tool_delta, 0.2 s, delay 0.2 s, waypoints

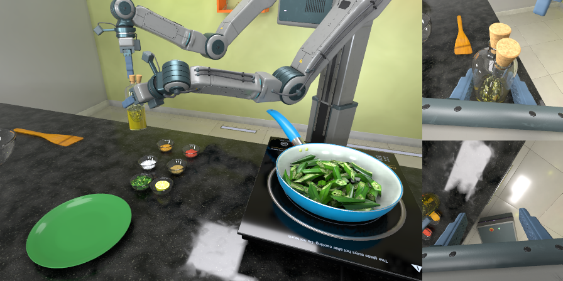R -296 231 947, -1 100 -10, -27 9 96, 83. L -245 280 774, -73 50 48, 60 12 79, 53. Camera 431, -1 48 88, 100 2 0

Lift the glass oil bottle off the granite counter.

R496403479519503531481 L478469482525487512490
